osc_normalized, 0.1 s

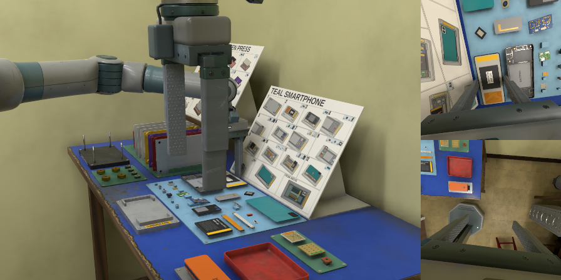R 389 -349 1118, 0 0 -100, 0 -100 0, 128. L 731 398 821, 0 0 -100, -100 -8 0, 72. Base. Camera 219 -871 1285, 33 91 -25, 94 -35 -2

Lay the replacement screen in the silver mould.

[0.000, 0.000, 0.000, 0.000, 0.000, 0.000, -1.00, 0.000, 0.000, 0.000, 0.000, 0.000, 0.000, -0.05, 0.000, 0.000, 0.000]
